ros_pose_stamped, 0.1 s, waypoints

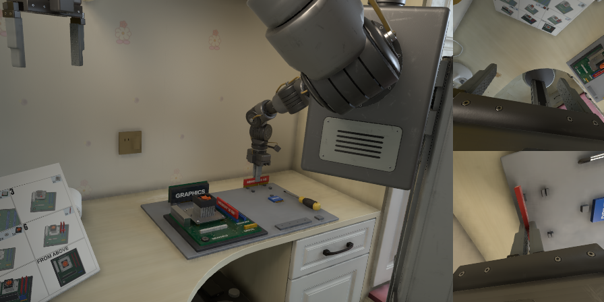R 482 -658 811, -1 0 -100, -83 55 0, 6. L 556 310 1306, 0 0 -100, 0 -100 0, 110. Base. Camera 9 787 1351, 38 -88 -27, -91 -41 7
right_pose: {position: {x: 0.4820, y: -0.6584, z: 0.8105}, orientation: {x: 0.472, y: -0.882, z: -0.001, w: 0.003}}
right_gripper: {position: 0.0055}
left_pose: {position: {x: 0.5565, y: 0.3097, z: 1.3063}, orientation: {x: 1.000, y: 0.000, z: -0.001, w: 0.000}}
left_gripper: {position: 0.1100}
base: {forward: 0.0000, left: 0.0000, turn_left: 0.000}

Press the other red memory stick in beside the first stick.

right_pose: {position: {x: 0.4816, y: -0.6510, z: 0.8265}, orientation: {x: 0.472, y: -0.881, z: 0.000, w: 0.001}}
right_gripper: {position: 0.0000}
left_pose: {position: {x: 0.5557, y: 0.3097, z: 1.3064}, orientation: {x: 1.000, y: 0.000, z: 0.000, w: 0.000}}
